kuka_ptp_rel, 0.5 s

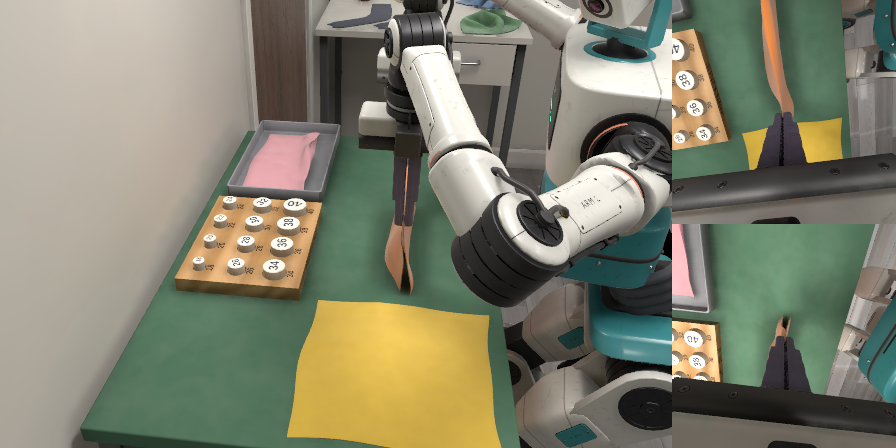R joints 117 9 -90 94 -62 88 -12, 361 48 980, -2 8 -100, -99 -14 1, 2. L joints 108 66 -77 124 -64 106 -18, 331 255 980, 1 -8 -100, -99 -14 0, 2. Torso joints 254. Base. Camera 200 1015 1468, 25 -80 -55, -95 -30 0

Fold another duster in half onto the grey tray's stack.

R: PTP_REL {A1 2.91, A2 2.01, A3 3.06, A4 -3.07, A5 3.07, A6 5.43, A7 -2.65}
R: GRIP(0.0)
L: PTP_REL {A1 4.05, A2 -6.22, A3 2.56, A4 -5.74, A5 4.43, A6 4.16, A7 3.24}
L: GRIP(0.3)
